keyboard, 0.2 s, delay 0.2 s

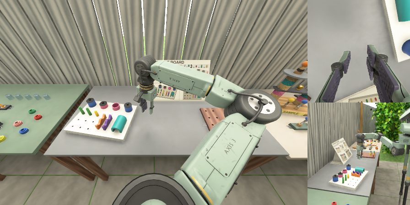R -33 420 403, -1 100 0, -85 -1 53, 33. Base. Head 0 42. Camera 553, 0 67 74, 100 0 0

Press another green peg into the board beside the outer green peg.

> d47 s6 e1
